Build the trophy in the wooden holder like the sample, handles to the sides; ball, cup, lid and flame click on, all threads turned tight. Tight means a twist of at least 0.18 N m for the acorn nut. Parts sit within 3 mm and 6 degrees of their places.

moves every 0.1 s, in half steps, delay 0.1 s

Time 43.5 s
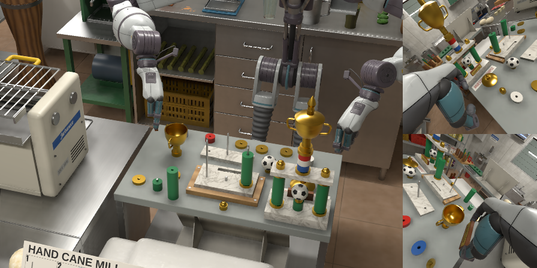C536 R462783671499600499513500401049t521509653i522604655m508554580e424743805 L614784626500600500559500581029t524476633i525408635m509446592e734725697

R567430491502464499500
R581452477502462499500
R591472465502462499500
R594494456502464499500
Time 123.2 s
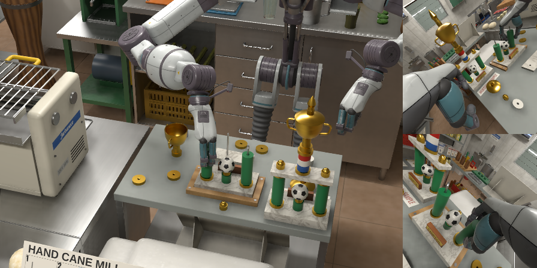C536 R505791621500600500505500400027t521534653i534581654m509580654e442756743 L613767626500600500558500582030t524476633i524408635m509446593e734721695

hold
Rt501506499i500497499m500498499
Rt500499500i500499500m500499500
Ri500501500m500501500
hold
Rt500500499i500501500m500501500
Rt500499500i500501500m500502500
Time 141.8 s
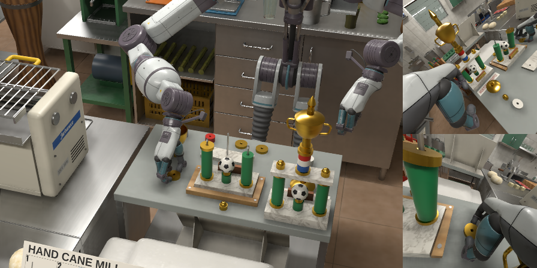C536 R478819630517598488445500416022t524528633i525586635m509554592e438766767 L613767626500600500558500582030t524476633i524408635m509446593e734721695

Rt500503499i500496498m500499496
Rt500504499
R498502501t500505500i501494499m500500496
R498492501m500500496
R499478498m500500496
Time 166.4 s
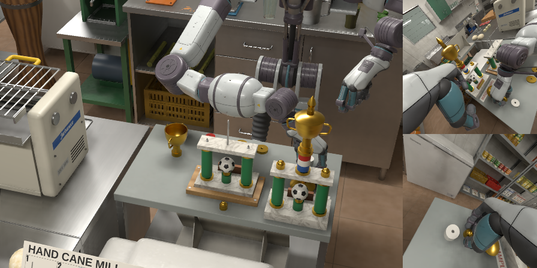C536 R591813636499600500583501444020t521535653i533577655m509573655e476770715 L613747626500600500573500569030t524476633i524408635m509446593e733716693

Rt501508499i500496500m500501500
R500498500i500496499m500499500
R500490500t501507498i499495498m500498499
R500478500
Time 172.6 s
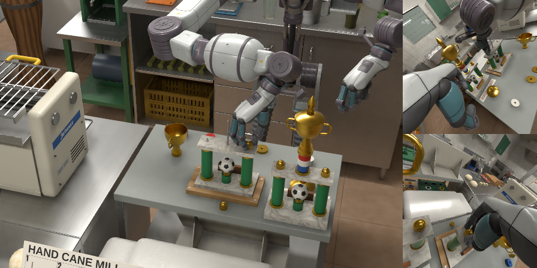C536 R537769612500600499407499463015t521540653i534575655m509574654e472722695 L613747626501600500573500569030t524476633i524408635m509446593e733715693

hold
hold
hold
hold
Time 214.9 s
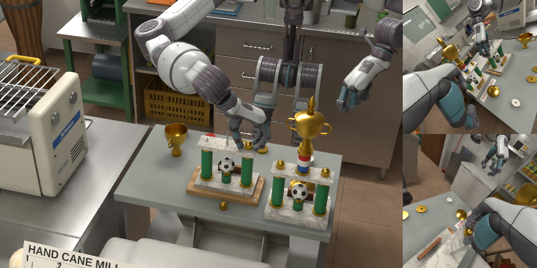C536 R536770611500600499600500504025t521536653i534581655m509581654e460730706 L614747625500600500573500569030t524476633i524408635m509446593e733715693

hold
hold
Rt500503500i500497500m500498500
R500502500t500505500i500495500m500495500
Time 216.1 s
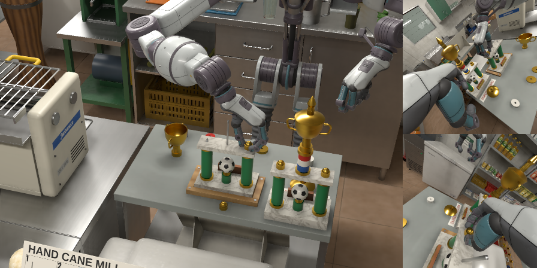C536 R536770612499600500588501453015t522542652i534578654m508576653e452731713 L613747626500600500573500569030t524476633i524408635m509446593e733715693

R503500500497580500500t503526490i497485495m500488495
R504500502497580500500t502525490i497487495m500489495
R504500502497580500500t502524491i497487496m499490496
R503500500498580501500t502522492i498488496
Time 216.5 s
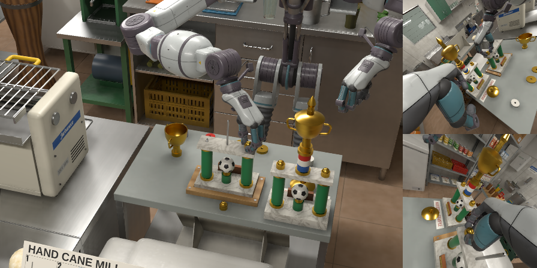C536 R536770613500600501547501412014t522542652i534577654m509576653e447732719 L613747626500600500573500569030t524476633i524408635m509446593e733716693

R504500499498584501500t502521492m500491496
R504500499498594501500t501519493i498489496
R504500499498602501500m500492497
R506502498500608503500t501518494i498490497e579516432
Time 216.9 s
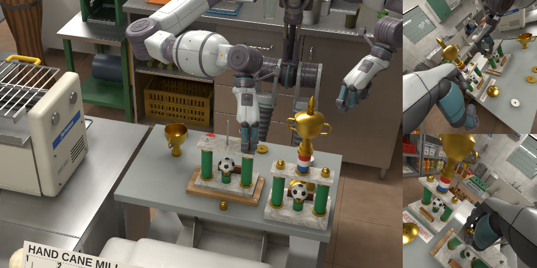C536 R537771613501600500483500401014t522542652i534577654m509576653e452735715 L613747626501600500573500569030t524476633i524408635m509446593e733716693

R506500498501610502500
R504500499502592503500
R504502499502568503500e563496451
R504502499502554503500e533432452
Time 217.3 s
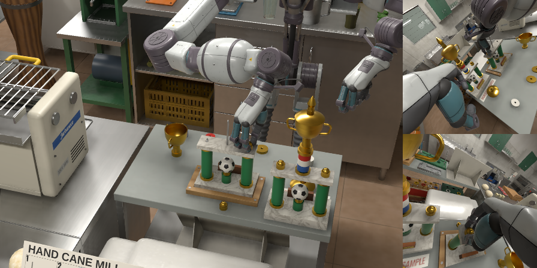C536 R537771613501600499422501437014t521542652i534577654m508576653e468740703 L613747626501600500573500569030t524476633i524408635m509446593e733715693

R504500499502552503500e520384452
R503500500502540503500e518398463
R503500500501520502500
hold
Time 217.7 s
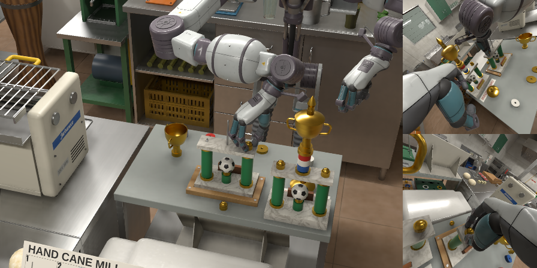C536 R538771612499600499406499465014t521543652i534577654m508577654e473722694 L613747626501600500573500569030t524476633i524408635m509446593e733715693

hold
hold
Rt501508497i499495498m500496498e500490497
Rt499500500i500499500m500500501e499482498
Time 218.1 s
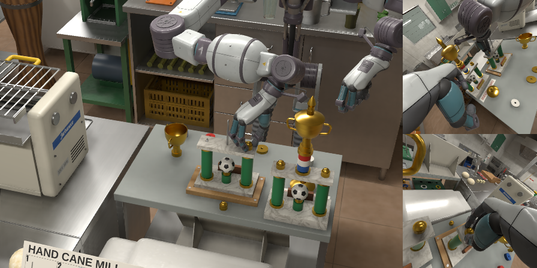C536 R538771612500600499406499466014t521543652i534577654m508577654e474721693 L613747626500600500573500569030t524476633i524408635m509446593e733715693

Rt500499500i500501500m500501500
hold
R500500500t500499500m500500499
Ri500501500m500501500
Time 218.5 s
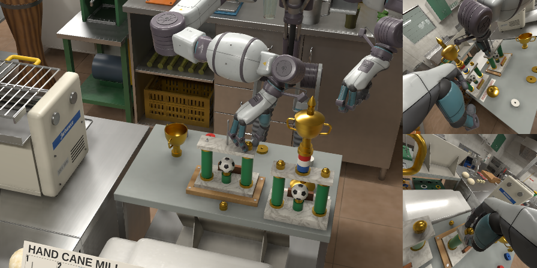C536 R538771613500600500406499466018t521541652i535580654m508579654e473719693 L613747626500600500573500569030t524476633i524408635m509446593e733715693

R500500500t500498500m500501500
Ri499501500m500501500
Re499490498
R500498500e498480497
R500498500500488500500i500500499e490466503
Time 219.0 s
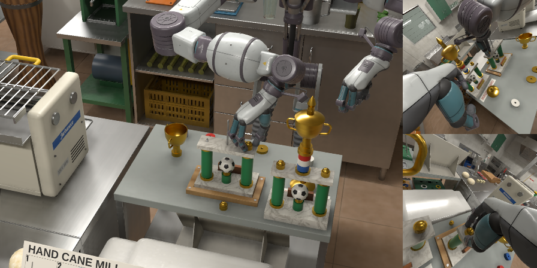C536 R538771612500600500406499466021t521539652i534581655m508580654e473718693 L613747626500600500573500569030t524476633i524408635m509446593e733715693

R500498500500468500500e473464514
R497496502502440499500
R495500503502410499500i500499500e420476554
R494500502502392499500
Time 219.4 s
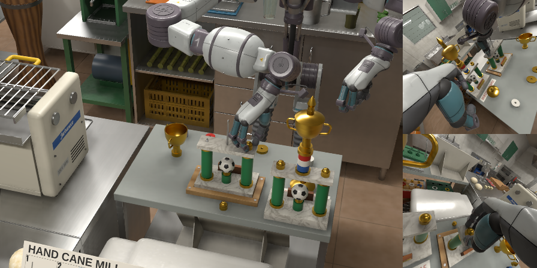C536 R538770612499600500417499444021t521539652i534581654m508581654e468712696 L614747626500600500573500569030t524476633i524408635m509446593e733715693

R496498501500388497500m500499499e412486577
R496498501500394497500
R497498500498406497500m500499500e441496562
R497502500499416496500
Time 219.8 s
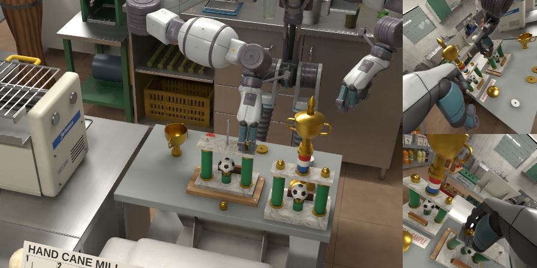C536 R537770613498600501482501402021t521539652i534580654m508580653e451708710 L613747626500600500573500569030t524476633i524408635m509446593e733715693

R496498498500422497500
R496498498500428497500
R498500497500432497500t500501500e489500513
R498500497502434496500
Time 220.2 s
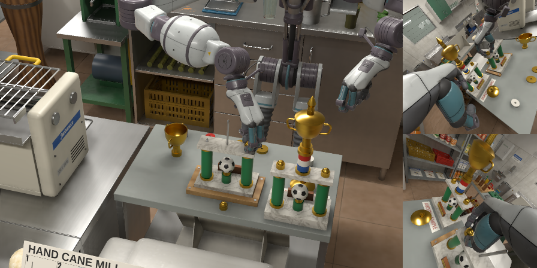C536 R536770613498600500539501408021t521539652i534580654m508579654e444708717 L613747626500600500573500569030t524476633i524408635m509446593e733715693

R498498497502434496500
R499500498500432497500
R498500497502432499500e524552478
R499500496502428499500e543582467
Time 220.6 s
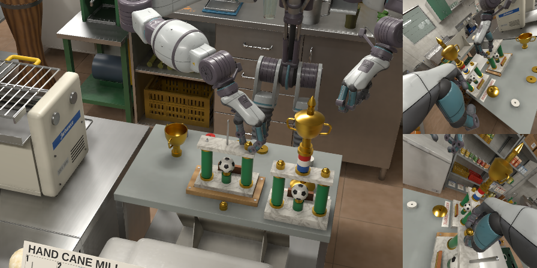C536 R536770613499600499578500438021t521539652i534580654m508579654e445711717 L613747626500600500573500569030t524476633i524408635m509446593e733715693

R500502497503418500500e565606454
R500502497503412500500e584594443
R502506499503438500500
R502500499503474500500
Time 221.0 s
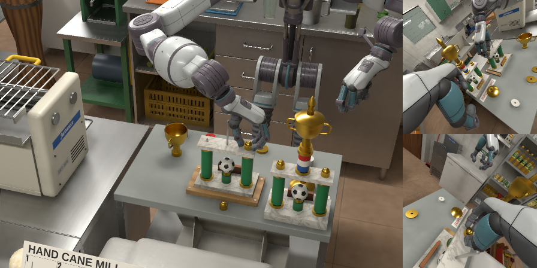C536 R536770612500600499600500492020t521539652i534580654m508579654e457729708 L613747626501600500573499569030t524476633i524408635m509446593e733716693

hold
hold
hold
Rt500501499
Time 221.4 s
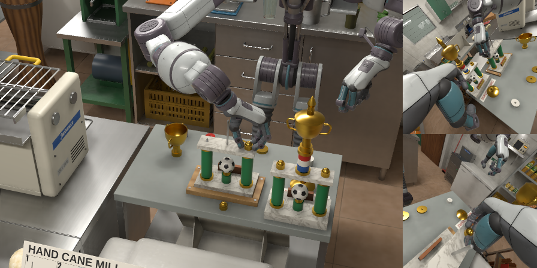C536 R536770612500600500600500503021t521539652i534580654m508579654e461731705 L613747626500600500573500569030t524476633i524408635m509446593e733715693

Rt500497501i500500501m501502501
R502502499i500498501
Rt500497501i500497500
Rt501503499i500498499m500498499
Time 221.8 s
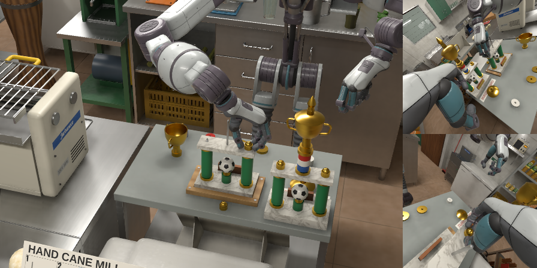C536 R536770612500600500600500503024t521537653i534580655m509581655e461731705 L613747626500600500573500569030t524476633i524408635m509446593e733715693

R498500501500508500500t503520494i498491497m500489496
R498500501500526500500t504535487i497484495m499483493
R498500501500548500500t504534487i497484495m499485494
R501500502498568501500i498484494
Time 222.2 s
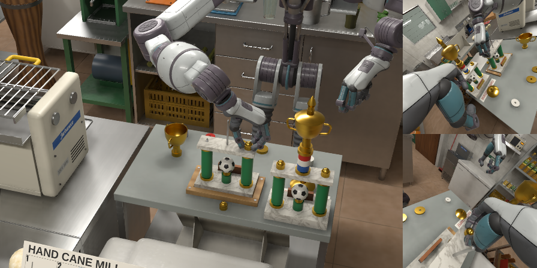C536 R536770612499600500600501495016t521541652i533577654m509577653e459731707 L613747626500600500573500569030t524476633i524408635m509446593e733715693

R501500502497580500500i498483494m499485494
R501500502497582500500
R503500500497580500500t506527489i497486495m500488495e471506535
R503500500497578500500t506523492i497489497m500490496
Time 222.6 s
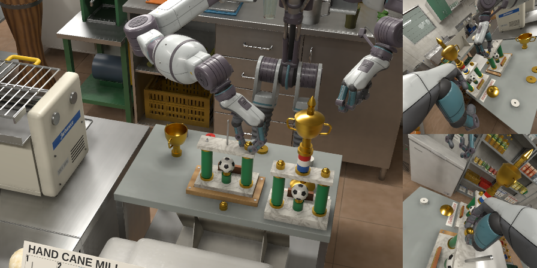C536 R536770613499600500582501443013t519543652i535575654m508576653e450731716 L613747626500600500573500569030t524476633i524408635m509446593e733715693

R503500500499580498500t506519493i497491497m501493497
R504502499500580500500t505517494i497492497m500494497
R504502499498580501500t505514496i498493498m500495498
R504502499498588501500t504513496m500496498
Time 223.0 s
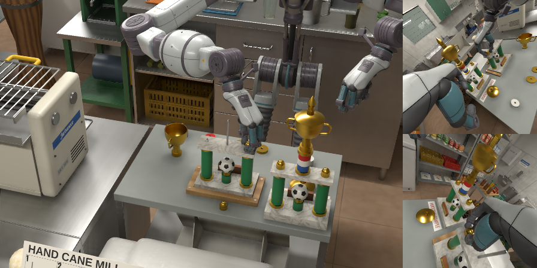C536 R536770613500600500536500407014t520542652i534576654m508576653e448733719 L613747626500600500573500569030t524476633i524408635m509446593e733715693

R504502499500596500500
R506502498501604502500t504514496i498492497e563514441
R506502498500612503500t504516495i498491497m500494498
R506502498501606504500t505517494i498490496m500493497
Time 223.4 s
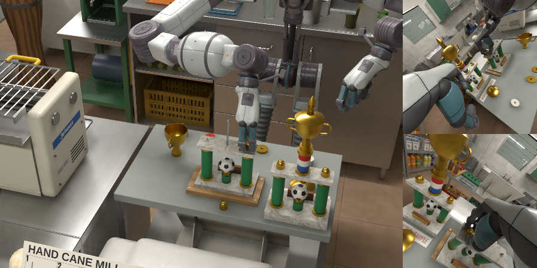C536 R537770613501600500468500405014t520542652i534576654m508576653e456736712 L613747626501600500573500569030t524476633i524408635m509446593e733715693

R504502499502582503500t505519494e579512442
R504502499502562503500m500492497e553476453
R504502499502554503500t505521492i497489496m500491496e530416452
R504502499502550503500t505521492i497487496e520382452
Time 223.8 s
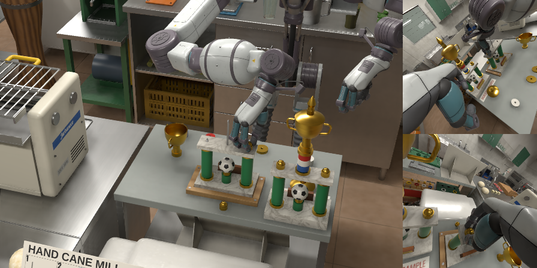C536 R537771613501600499421500439014t520542652i534576654m508576653e471738700 L613747626501600500573500569030t524476633i524408635m509446593e733715693

R502500499503536500500m501490496e514412468
R502500499503516500500t505521492
Rt505520493
Rt505518494i497488496m500491496
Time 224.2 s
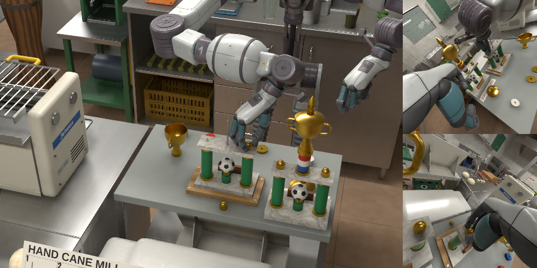C536 R538771612500600499406499466013t520543651i534577654m508577653e473721694 L614747626500600500573500569030t524476633i524408635m509446593e733716693

Rt504515495i498490497m500492497
Rt502507498i499496499m500497499e500490500
Rt499500500i501500500m500501500e497482500
R500498500t500499500i500501500
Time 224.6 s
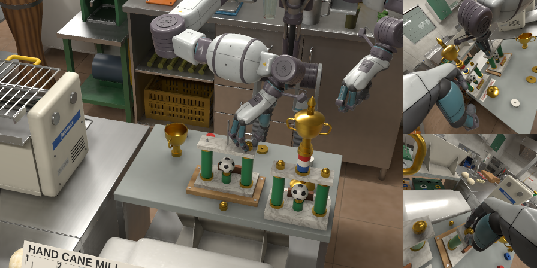C536 R538771612499600500406499466014t520543652i534577654m508577653e474720693 L613747626500600500573500569030t524476633i524408635m509446593e733715693

R500500500m500501500
Rt500499500i499501500
Rt500499500i499501500m500502500
Ri500501500
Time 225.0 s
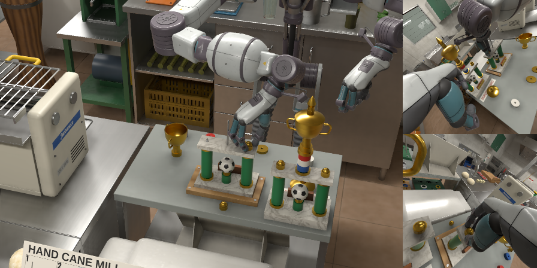C536 R538770612500600500406499466018t520541652i534579654m508579654e473719693 L613747626500600500573500569030t524476633i524408635m509446593e733715693

Ri500501499
Re499490498
R500498500500498500500e497480500
R500496500500482500500m501500499e483464507
R500498500500462500500m500499500
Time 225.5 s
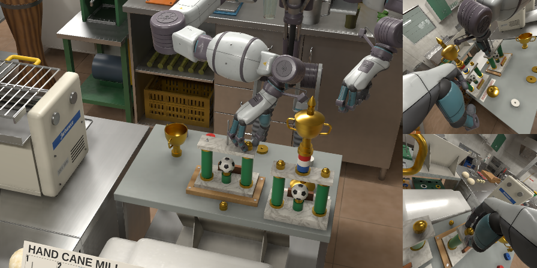C536 R538771612499600500406499465020t520540652i534581654m508581654e473717693 L613747626500600500573500569030t524476633i524408635m509446593e733715693

R497500502502430499500i500499501e439470538
R497500502502402499500
R494498502500390497500i500499500m500498499e407480573
R494498502500390497500
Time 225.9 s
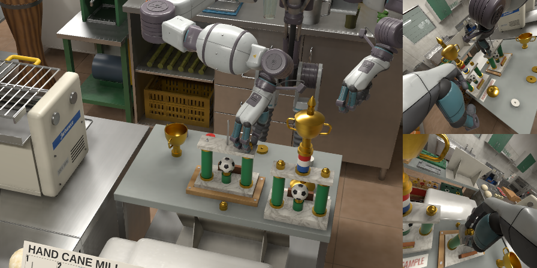C536 R538770612499600501433500426020t520540652i534580654m508580654e462710700 L614747626500600500573500569030t524476633i524408635m509446593e733715693

R496498501499398498500e429494570
R497498500498408497500
R497498500499416496500
R496502498502424496500t500501499e473498531
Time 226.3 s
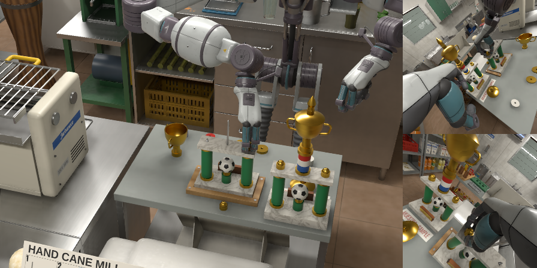C536 R537770613498600500503500400020t520539652i534580654m508580653e447708714 L613747626500600500573500569030t524476633i524408635m509446593e733715693

R495500496500430497500
R498498497500434497500
R499500498502434496500
R498500497503434498500
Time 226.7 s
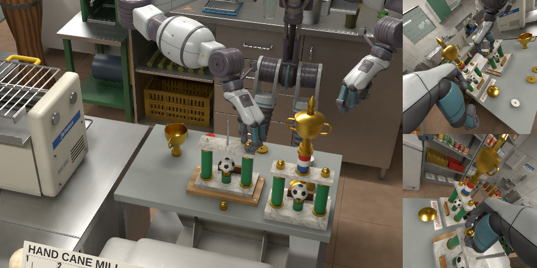C536 R536770613498600500554501416020t520539652i534580654m508580653e444708718 L613747626500600500573500569030t524476633i524408635m509446593e733715693

R499500496502432499500
R499498496502432499500e527558476
R500500497502426499500t500501500e546592465
R499504498503414500500e573608451
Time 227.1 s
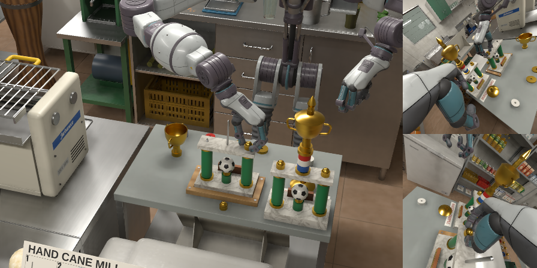C536 R536770612499600499587501452020t520539651i534580654m508580653e447715715 L613747626500600500573500569030t524476633i524408635m509446593e733715693

R500502497503416500500e583582444
R502502499504448499500
R502502499503482500500
hold
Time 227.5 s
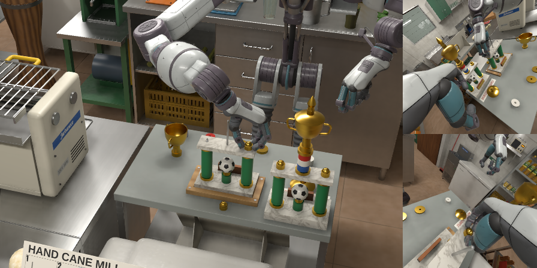C536 R536770612500600499600500502020t520539652i534580654m508580653e460731706 L613747626501600500573500569030t524476633i524408635m509446593e733715693

hold
hold
Rt501498501i499502501m501502501
R502502499t501495502i499498501m501499501
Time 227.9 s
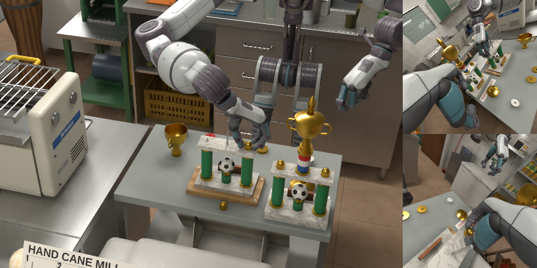C536 R536770612500600500600500503020t520539652i534580654m508580653e461731705 L613747626500600500573500569030t524476633i524408635m509446593e733715693

Ri500496500m501497501
Ri500495500
R498500501500504500500t501508498i500496499m500498499
R498502501500520500500t503525493i498489496m499492496
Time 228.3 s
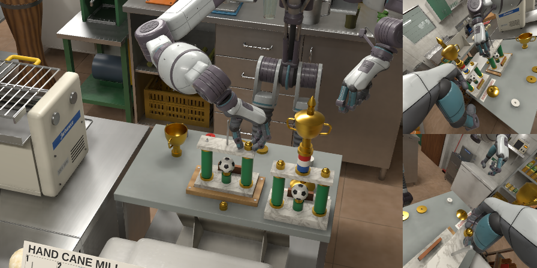C536 R536770612500600500600500503023t521535653i534578655m509578654e461731705 L613747626500600500573500569030t524476633i524408635m509446593e733715693

R498502501500542500500t504536486i497483493m499486493
R498500501500562500500t504531488i497484494m499487494
R500500503498576501500i497483494
R502500503497582500500t504529489
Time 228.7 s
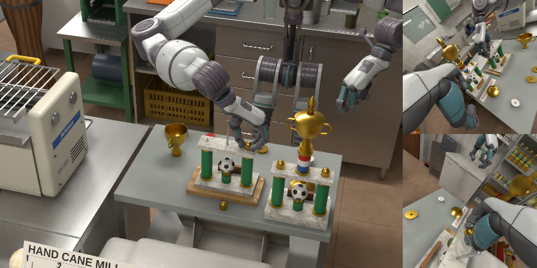C536 R536770612499600501597501475015t521542652i534577654m509576653e455732711 L613747626500600500573500569030t524476633i524408635m509446593e733715693

R502500503497582500500t504527490i498484495m499488495
R501500502497580500500t504525491i498485495m499490496e476506529
R501502502497580500500t504522493i498487496
R504502502497580500500t503519493i497488496m500492497
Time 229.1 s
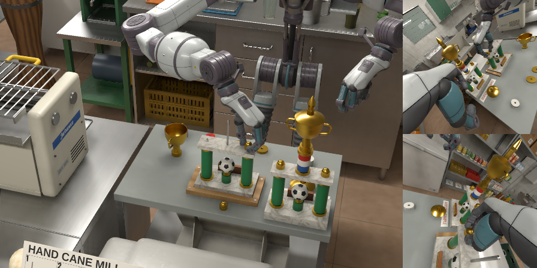C536 R536770612499600501566501424014t520541652i534577654m509576653e448732719 L613747626500600500573500569030t524476633i524408635m509446593e733715693

R503502500498580501500t503517495i497489497m500493498
R503502500498584501500t503515495i498490497
R504502499498594501500
R504502499500602503500i498490497m500494498e557512445
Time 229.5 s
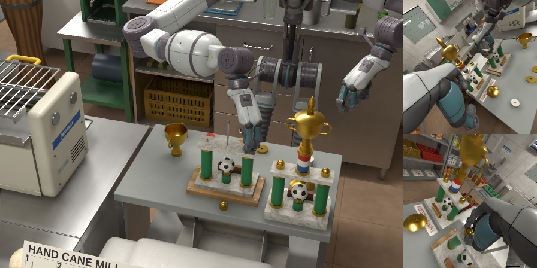C536 R536770613500600500511500401015t521541652i534577655m508576654e450735718 L613747626500600500573500569030t524476633i524408635m509446593e733715693

R504502499500610503500t503514496
R507502500500612503500t503515496m500494497e590514426
R506502501501592504500
R506502501502566503500m500493497e564496452
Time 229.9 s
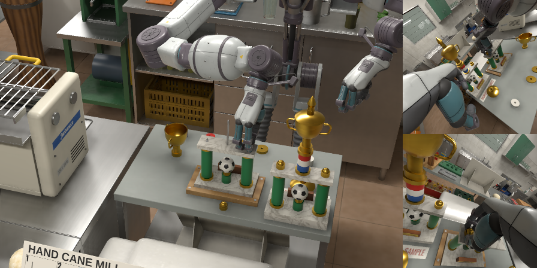C536 R537770613502600499437500422015t520541652i534577654m509576654e464738705 L613747626501600500573499569030t524476633i524408635m509446593e733716693

R506502501502554503500e535438456
R506502501502552503500e521386451
R503502500501542502500e517400461
R503502500503522500500
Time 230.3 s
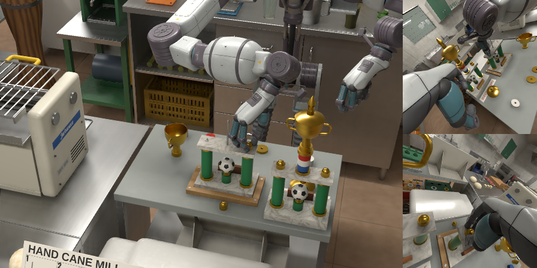C536 R537771612500600499412500453016t518542652i534577655m509578654e472727696 L613747626501600500573500569030t524476633i524408635m509446593e733715693

hold
Rt507514496m499490497
hold
R502500503t504507498i499495498m500495498e502490499
